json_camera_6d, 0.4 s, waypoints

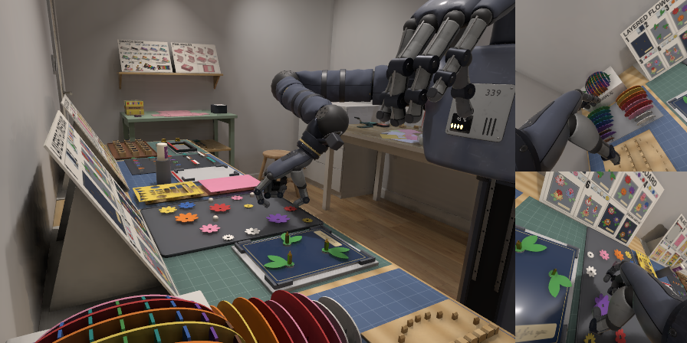R 54 82 804, -2 96 26, -100 0 -7, 34, tips 15 13 110, 15 81 111, 6 44 74, -10 41 65, -21 39 60. L 178 -65 365, -2 96 26, 88 -11 46, 96, tips 15 12 123, 21 -106 124, 4 -106 125, -13 -107 122, -28 -104 102. Base. Camera 345, 2 -96 -26
{"right": {"position": [0.054, 0.082, 0.804], "rotation": [0.063, 0.264, -0.962, -0.998, -0.004, -0.067], "gripper": 0.034, "thumb": [0.015, 0.013, 0.110], "index": [0.015, 0.081, 0.111], "middle": [0.006, 0.044, 0.074], "ring": [-0.010, 0.041, 0.065], "little": [-0.021, 0.039, 0.060]}, "left": {"position": [0.178, -0.065, 0.365], "rotation": [-0.477, -0.240, 0.845, 0.879, -0.112, 0.464], "gripper": 0.096, "thumb": [0.015, 0.012, 0.123], "index": [0.021, -0.106, 0.124], "middle": [0.004, -0.106, 0.125], "ring": [-0.013, -0.107, 0.122], "little": [-0.028, -0.104, 0.102]}, "base": [0.000, 0.000, 0.000]}

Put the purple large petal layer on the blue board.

{"right": {"position": [0.051, 0.095, 0.852], "rotation": [0.266, 0.260, -0.928, -0.964, 0.058, -0.261], "gripper": 0.034, "thumb": [0.015, 0.013, 0.110], "index": [0.015, 0.080, 0.111], "middle": [0.006, 0.043, 0.073], "ring": [-0.010, 0.041, 0.066], "little": [-0.021, 0.039, 0.060]}, "left": {"position": [0.178, -0.065, 0.365], "rotation": [-0.477, -0.239, 0.845, 0.879, -0.111, 0.465], "gripper": 0.096, "thumb": [0.015, 0.012, 0.123], "index": [0.021, -0.106, 0.124], "middle": [0.004, -0.106, 0.125], "ring": [-0.013, -0.107, 0.122], "little": [-0.028, -0.104, 0.102]}, "base": [0.000, 0.000, 0.000]}
